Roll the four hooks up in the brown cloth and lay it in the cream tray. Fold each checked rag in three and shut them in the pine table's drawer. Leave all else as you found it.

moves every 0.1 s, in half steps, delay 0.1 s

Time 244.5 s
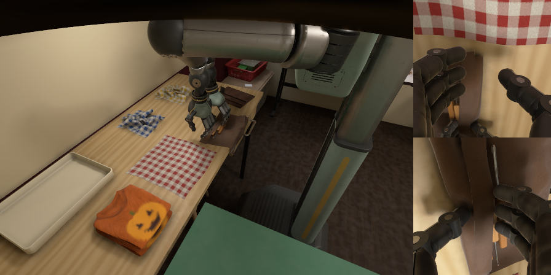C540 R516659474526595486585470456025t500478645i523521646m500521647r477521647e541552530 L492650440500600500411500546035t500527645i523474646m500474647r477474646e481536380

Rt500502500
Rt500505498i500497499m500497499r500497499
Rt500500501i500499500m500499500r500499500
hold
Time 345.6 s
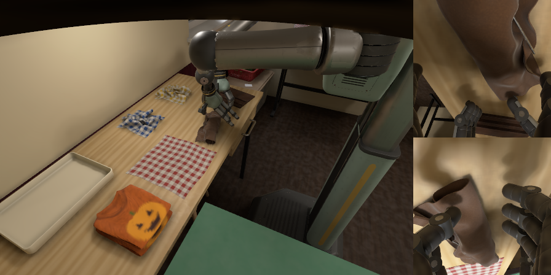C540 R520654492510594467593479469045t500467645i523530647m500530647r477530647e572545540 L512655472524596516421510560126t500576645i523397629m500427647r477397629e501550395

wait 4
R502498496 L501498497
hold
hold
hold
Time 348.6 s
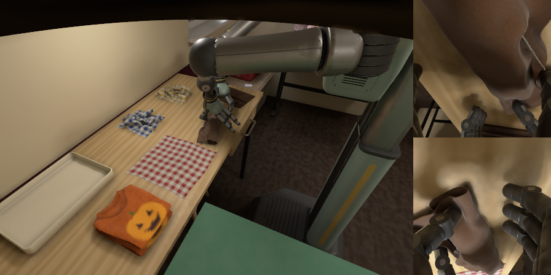C540 R520659491510594466593479469045t500468645i523530647m500530647r477531647e571549539 L513660468524596517421509560126t500576645i523397629m500427647r477397629e501554391

L503498489
L503498489
L501498490
Rt500499500 L501498490
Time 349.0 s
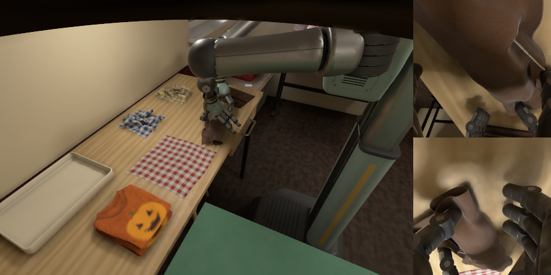C540 R520659491510594466593479469044t500468645i523530647m500530647r477531647e571549539 L513660466524596517421509560126t500576645i523397629m500427647r477397629e501553389

L501498490
L504498491
L504498491
R503502501500500500500 L502498492
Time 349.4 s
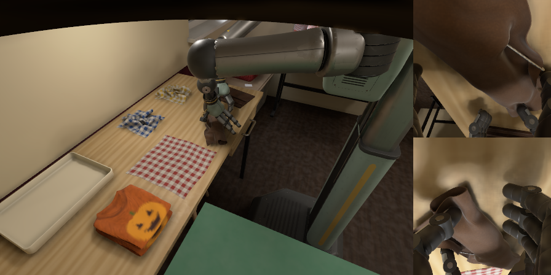C540 R520659491510594466593479469045t500468645i523530647m500530647r477531647e571549539 L513660464524596517421509560126t500576645i523397629m500427647r477397629e500553388

L501498495
hold
hold
L502498499
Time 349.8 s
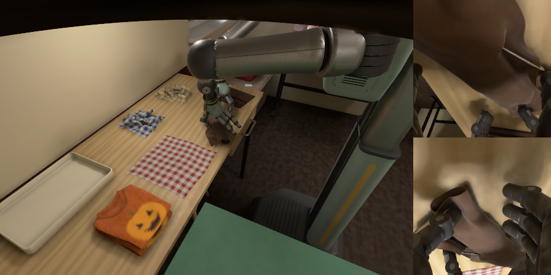C540 R520659491510594466593479469044t500468645i523530647m500530647r477531647e571549539 L513660463524596517421509560126t500576645i523397629m500427647r477397629e500553387

hold
Lt500499500
Rt500498501
hold
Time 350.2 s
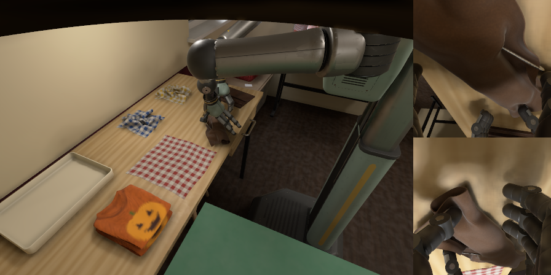C540 R520659491510594466593479469044t500468645i523530647m500530647r477531647e571549539 L513660463524596517421510560126t500576645i523397629m500427647r477397629e500553387

hold
hold
hold
hold
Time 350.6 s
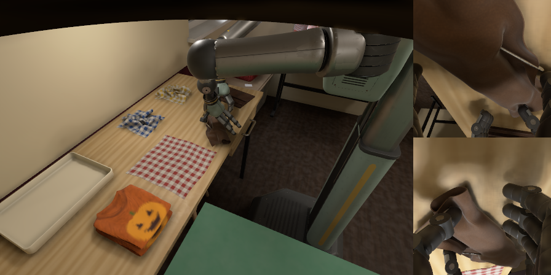C540 R520659491509594466593479469044t500468645i523530647m500530647r477531647e571549539 L513660463524596517421509560126t500575645i523397629m500427647r477397629e500553387

hold
hold
hold
Rt500497501
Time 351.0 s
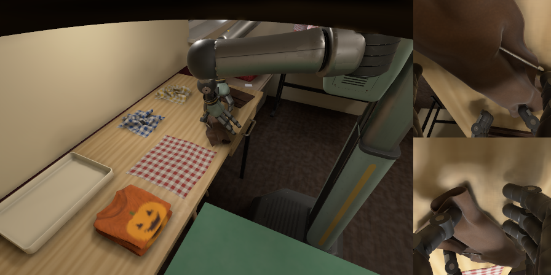C540 R520659491509594466593479469044t500468645i523530647m500530647r477531647e571549539 L513660463524596517421510560126t500575645i523397629m500427647r477397629e500553387

hold
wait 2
Lt500500501
hold
Rt500497500
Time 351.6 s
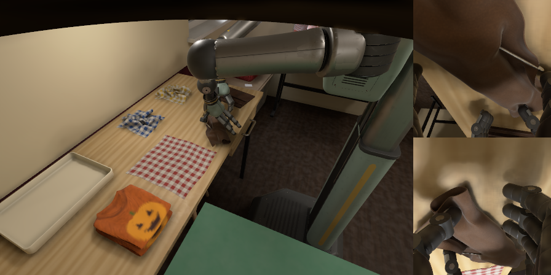C540 R520659491509594466593479469045t500468645i523530647m500530647r477531647e571549539 L513660463524596517421510560126t500576645i523397629m500427647r477397629e500553387

hold
Lt500499500
hold
hold
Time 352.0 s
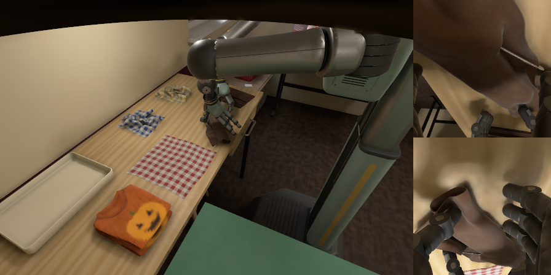C540 R520659491510594466593479469045t500468645i523530647m500530647r477531647e571549539 L513660463524596517421510560126t500576645i523397629m500427647r477397629e500553387

hold
hold
hold
hold
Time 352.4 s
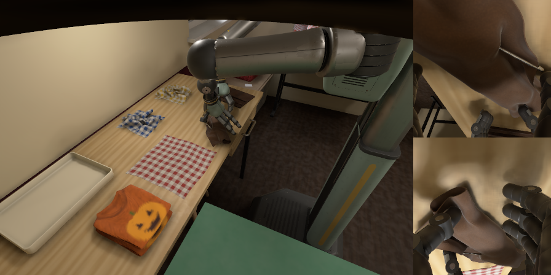C540 R520659491510594466593479469045t500468645i523530647m500530647r477531647e571549539 L513660463524596517421510560126t500576645i523397629m500427647r477397629e500553387

Lt500500499
Rt500497501
hold
hold
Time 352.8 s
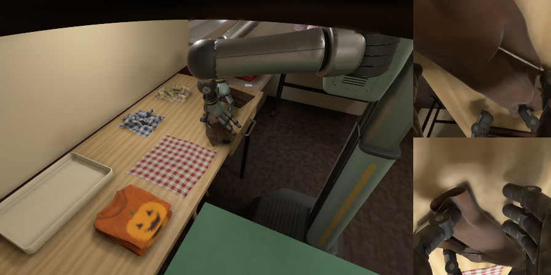C540 R520659491510594466593479469045t500468645i523530647m500530647r477531647e571549539 L513660463524596517421510560126t500575644i523397629m500427647r477397629e500553387

hold
L501500502501490502500t500499501
L500500504500480504500m500501500
L501500509500478504500
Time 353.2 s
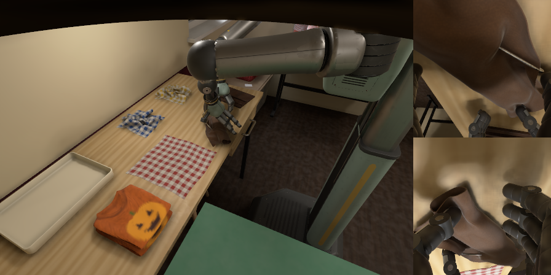C540 R520659491510594466593479469045t500468645i523530647m500530647r477531647e571549539 L513660464522596518418509556126t500576644i523397629m500427647r477397629e500554386

L499500510503478505500t500498501m500502500
L500502507503478505500t500496502i500501501m500504502r500501501
L501502506500478504500t500494502i500505504m500507503r500505504e501502497
L500500504500478504500t500497500i500501500m500501500r500500499
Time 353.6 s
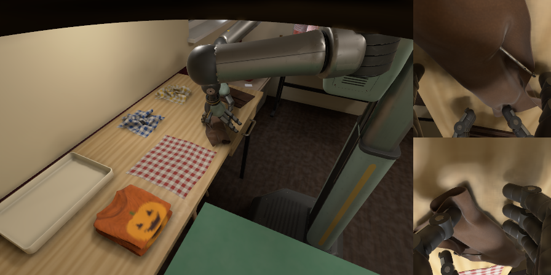C540 R520659491510594466593479469045t500468645i523530647m500530647r477531647e571549539 L513661466514596522408505539125t500573646i523398630m500430648r477398630e500555385

L499500503499478503500t500499500i500501500m500503500r500501500
L501500502499480503500t500502499i500497497m500496498r500497497
L501500502499480503500t500499499m500500499
L502502499499480503500t500497499i500498499m500502499
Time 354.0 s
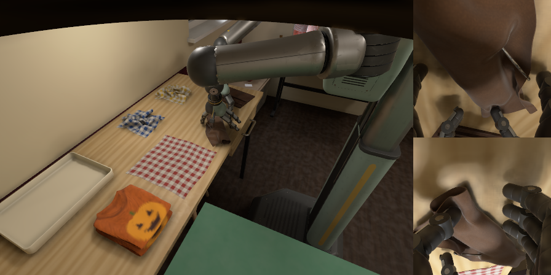C540 R520659491510594466593479469045t500468645i523530647m500530647r477531647e571549539 L512661467508597524403503524123t500572646i523398629m500431647r477398629e500557384

L502502499501480502500t500496499m500503499
L500500500501480502500t500496499m500503499
L500500500499480503500t500499500i500501501m500502500r500500501
L500500500498488501500t500495501i500503503m500508502r500502502
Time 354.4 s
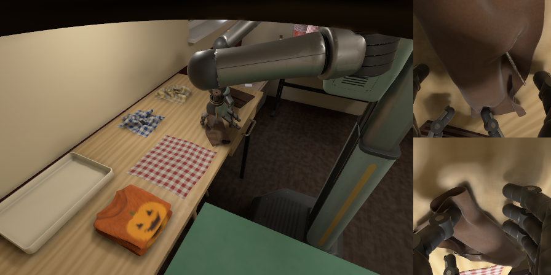C540 R520659491510594466593479469045t500468645i523530647m500530647r477531647e571549539 L512661467504597524401501511115t500567645i523397629m500435647r477398629e501558383

L500500500498496501500t500499500i500501500m500502500r500500501
L499500498498498501500t500496500m500504500
L499500498498498501500t500496500i500499499m500503499r500499499
L499500498498502501500t500493499
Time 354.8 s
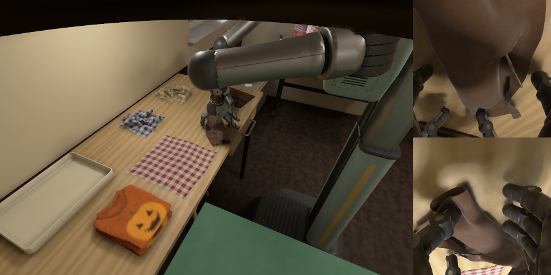C540 R520659491510594466593479469045t500468645i523530647m500530647r477531647e571549539 L512662466502597523400501506106t500564645i523401632m500440647r477398629e501558384

L498500497497504499500t500490499m500504499
L496498498497506499500t500491500m500504500
L495498499498506501500t500492500m500505500
L494498497500506500500t500494500m500505500
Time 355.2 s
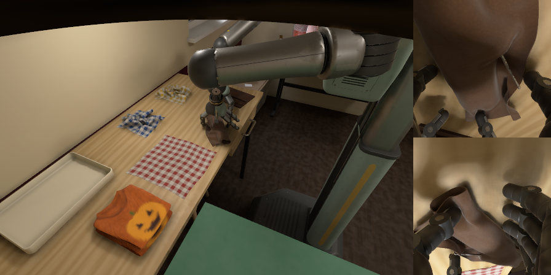C540 R520659491510594466593479469045t500468645i523530647m500530647r477531647e571549539 L511662466503598521401501510092t500555645i523399631m500445647r477398629e501558385

L494498497500506500500t500494500m500506500
L492498498500506500500t500494500
L493500500498506501500t500493500m500506500
L495500499498504501500t500494500
